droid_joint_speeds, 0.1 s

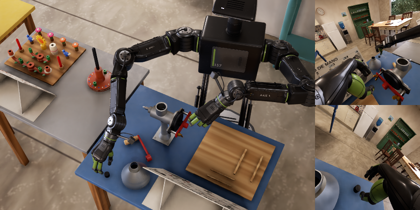R joints 99 53 -120 69 -119 38 -114, 656 -459 868, 17 -3 -98, 89 -43 17, 42, tips 15 18 125, 24 75 125, 6 75 125, -10 40 66, -21 39 59. L joints 106 25 -87 102 86 -51 58, 458 -92 1074, -12 -38 -92, -82 55 -12, 34, tips 15 -22 124, 24 -71 125, 6 -71 125, -10 -40 66, -21 -39 60. Torso joints 358. Base. Camera 1445 28 2475, -58 -17 -80, -23 97 -3

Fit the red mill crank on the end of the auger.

[0.00, 0.00, 0.00, 0.00, 0.00, 0.00, 0.00, 0.56, 0.001, -0.013, 0.000, -0.009, 0.011, 0.010, 0.000, 0.000, 0.000, 0.000, 0.000, 0.000, 0.000, 0.000, 0.000, 0.00, 0.00, 0.00, 0.00, 0.00, 0.00, 0.00, 0.65, 0.000, 0.000, 0.000, 0.000, 0.000, 0.000, 0.000, 0.000, 0.000, 0.000, 0.000, 0.000, 0.000, 0.000, 0.000, 0.000, 0.000, 0.000, 0.00]
